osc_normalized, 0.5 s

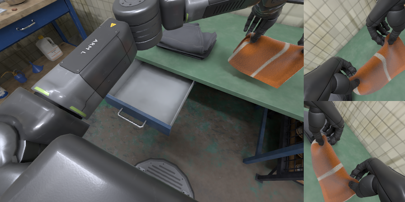R 647 -257 1027, 7 3 -100, 91 40 8, 3, tips 17 42 123, 23 60 126, 4 60 125, -12 51 120, -27 55 110. L 640 -103 1026, 7 -2 -100, -96 28 -7, 6, tips 18 -46 123, 22 -67 126, 4 -66 125, -12 -58 121, -28 -62 109. Base. Head 26 54. Camera 96 26 1324, 46 26 -85, 43 -90 -4

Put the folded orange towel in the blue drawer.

[-0.010, 0.030, 0.015, -0.006, -0.002, 0.000, 0.99, 0.000, 0.000, 0.000, 0.000, 0.000, 0.000, 0.000, 0.000, 0.000, 0.000, 0.000, 0.000, 0.000, 0.000, 0.000, -0.007, 0.028, 0.011, -0.002, -0.001, 0.000, 1.00, 0.000, 0.000, 0.000, 0.000, 0.000, 0.000, 0.000, 0.000, 0.000, 0.000, 0.000, 0.000, 0.000, 0.000, 0.000, -0.075, 0.655, -0.060, 0.000, 0.000]
